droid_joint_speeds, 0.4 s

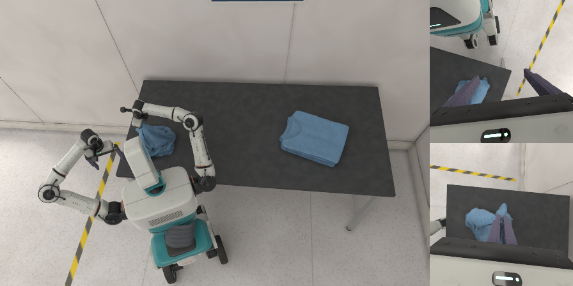R joints 134 9 -118 75 -50 67 -4, 542 15 1005, 29 21 -93, 84 -52 15, 7. L joints 155 44 -111 106 -40 104 -120, 314 202 1075, 0 0 -100, 0 100 0, 128. Torso joints 214. Base. Camera -654 -201 2553, 51 -9 -86, -32 -94 -9

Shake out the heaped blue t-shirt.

[0.31, 0.42, 0.02, 0.45, -0.09, -0.23, 0.23, 0.94, 0.00, 0.00, 0.00, 0.00, 0.00, 0.00, 0.00, 0.00, 0.000, 0.000, 0.000, 0.000]
